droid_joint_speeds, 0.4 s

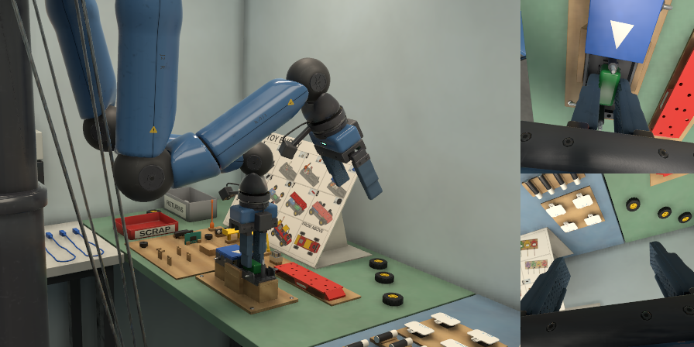R joints 11 -11 134 1 -93 -3, 439 -282 294, 50 -7 -86, 14 99 0, 94. L joints -38 6 81 0 -87 -52, 387 -25 75, 0 0 -100, 100 0 0, 21. Torso joints 831. Base. Camera -414 -1189 595, 56 80 -23, 82 -57 2

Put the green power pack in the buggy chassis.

[0.00, 0.00, 0.00, 0.00, 0.00, 0.00, 0.00, 0.00, 0.01, -0.06, 0.00, 0.05, 0.00, 1.00, 0.000, 0.000, 0.000, 0.000]
